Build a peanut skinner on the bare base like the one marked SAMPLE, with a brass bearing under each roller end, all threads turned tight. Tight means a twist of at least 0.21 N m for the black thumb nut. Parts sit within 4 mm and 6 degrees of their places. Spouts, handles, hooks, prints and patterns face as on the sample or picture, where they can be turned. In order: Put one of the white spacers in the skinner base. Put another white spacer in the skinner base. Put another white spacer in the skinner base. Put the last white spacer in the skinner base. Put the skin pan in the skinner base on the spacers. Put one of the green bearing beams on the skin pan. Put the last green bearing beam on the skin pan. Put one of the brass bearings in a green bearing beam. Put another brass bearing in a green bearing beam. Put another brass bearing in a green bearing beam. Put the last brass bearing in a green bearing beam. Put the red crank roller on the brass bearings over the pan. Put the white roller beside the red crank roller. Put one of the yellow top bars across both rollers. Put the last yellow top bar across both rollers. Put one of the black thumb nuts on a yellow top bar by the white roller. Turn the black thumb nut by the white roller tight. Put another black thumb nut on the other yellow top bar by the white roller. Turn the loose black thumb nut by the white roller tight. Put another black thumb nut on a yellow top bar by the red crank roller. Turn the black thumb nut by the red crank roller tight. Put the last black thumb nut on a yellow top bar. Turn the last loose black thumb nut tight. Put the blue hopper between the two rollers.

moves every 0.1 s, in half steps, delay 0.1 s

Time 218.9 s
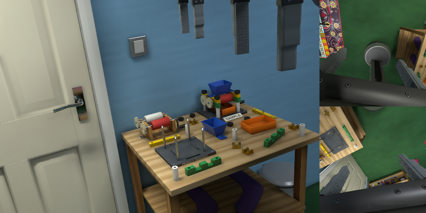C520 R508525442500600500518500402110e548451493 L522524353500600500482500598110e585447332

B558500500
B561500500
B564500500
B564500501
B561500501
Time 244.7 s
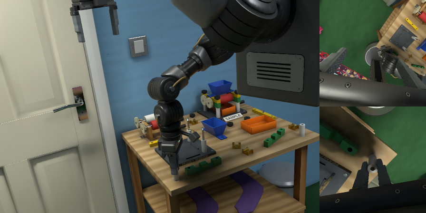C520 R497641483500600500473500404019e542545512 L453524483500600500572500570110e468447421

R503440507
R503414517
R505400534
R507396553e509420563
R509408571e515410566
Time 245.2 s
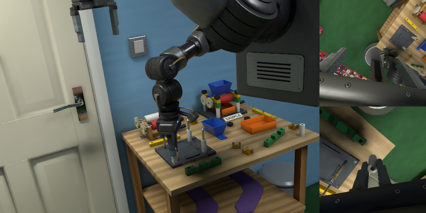C520 R498619490499600501473500404019e543532523 L453524483500600500572500570110e468447421

R511424584e517404563
R514448589e524428558
R511472582
R509494563
R507512536
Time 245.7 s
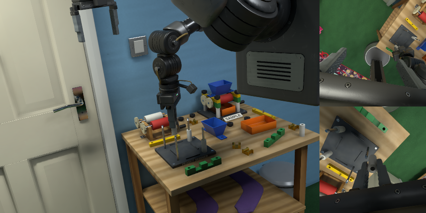C520 R500611509500600500473500404019e548518536 L453524483500600500572500570110e468447421

R503516517
hold
hold
hold
hold
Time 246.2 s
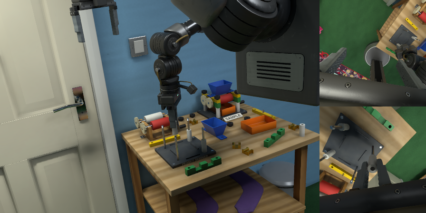C520 R500612510500600500473500404019e549519537 L453524483500600500572500570110e468447421

R500502500
R500506498
R500510498
R500512498
R500512500
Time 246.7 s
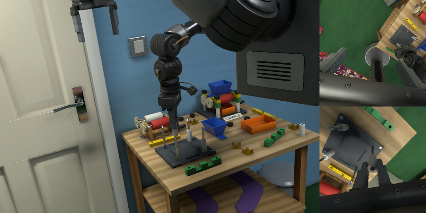C520 R500614510500600500473500404019e549520537 L453524483500600500572500570110e468447421

R500512500
R500508500
hold
hold
hold
R500522500
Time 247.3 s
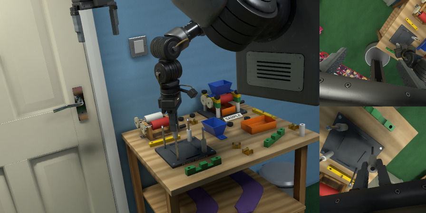C520 R500616510500600500473500404019e549521536 L453524483500600500572500570110e468447421

R500548500
R502574500
R500582500
R500580500
R500570500
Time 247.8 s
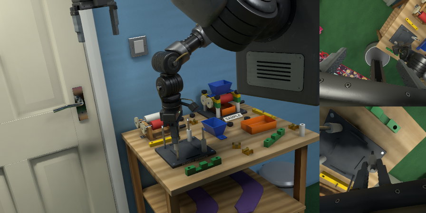C520 R500632510500600500473500404019e548533532 L453524483500600500572500570110e468447421

R500550500
R500534500
R500518500
hold
hold
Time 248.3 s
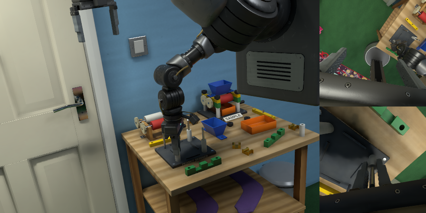C520 R500640510500600500473500404019e548539529 L453524483500600500572500570110e468447421

R502500500500500500523
Re498494502
hold
R500500500
hold
hold
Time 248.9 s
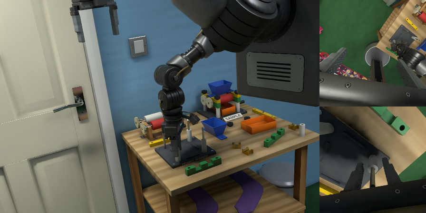C520 R500640510500600500473500404042e548538529 L453524483500600500572500570110e468447421

R500496500
R500478500
R500452500
R500422500
R504404501
R520404504e512432539
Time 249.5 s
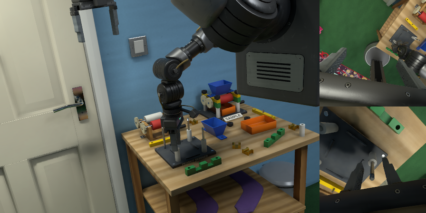C520 R500629510500600500473500404042e549529534 L453524483500600500572500570110e468447421

R543422509498498498500
R576456516499494496500
R604486522497492493500
R617504525497492493500
R620510523498494491500e567502561
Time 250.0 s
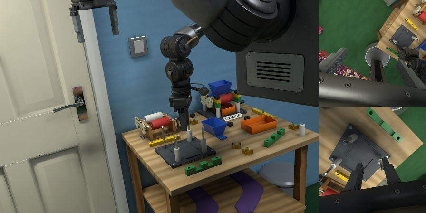C520 R516616514502600500476500403042e560522549 L453524483500600500572500570110e468447421

R620512523498494491500e566502555
R618512523498494491500
R618512523498494491500
R617514525499494494500
R617514525499492494500
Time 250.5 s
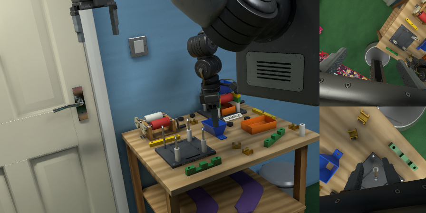C520 R545619520508600499481500402042e578524562 L453524483500600500572500570110e468447421

R618514523497492493500e578508537
R618514523498494491500e579508533
R617516525500494492500e583508532
R617516525500494492500e588508529
R617516525499494494500
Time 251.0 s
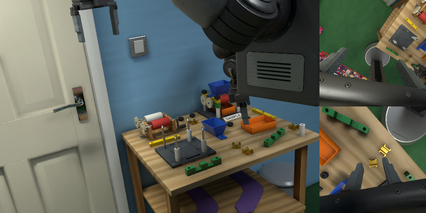C520 R577623527514599499488500401042e598526571 L453524483500600500572500570110e468447421

R617516525499492494500
R620518523500492492500
R616518522500494492500
R615520524499494494500
R613520524499494494500
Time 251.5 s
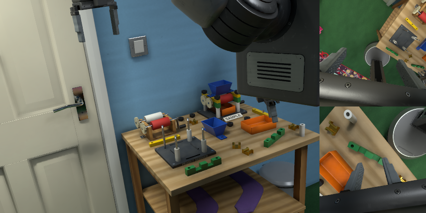C520 R603627532519598499493500400042e624529574 L453524483500600500572500570110e468447421

R610520523499494494500e608496492
R596520518499494494500
R578520517501494496500e581502484
R553520511501496496500e561514484
R531518507e539514488
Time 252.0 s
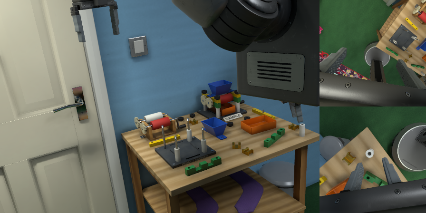C520 R626632537524597500498500400042e647530571 L453524483500600500572500570110e468447421

R514512503e518512492
hold
hold
hold
hold
hold
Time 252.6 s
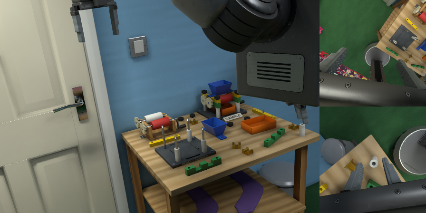C520 R629634538525597500499500400042e649531570 L453524483500600500572500570110e468447421

R496516499
R492530498
R494538499
R498534500
R500526500
R500514500
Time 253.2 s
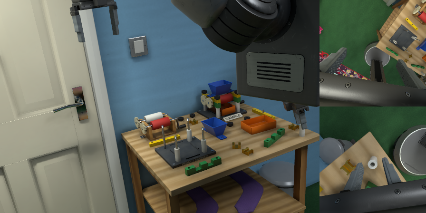C520 R628641538525597500499500400042e647536570 L453524483500600500572500570110e468447421

R500506500
hold
hold
hold
R500500500500500500468
hold
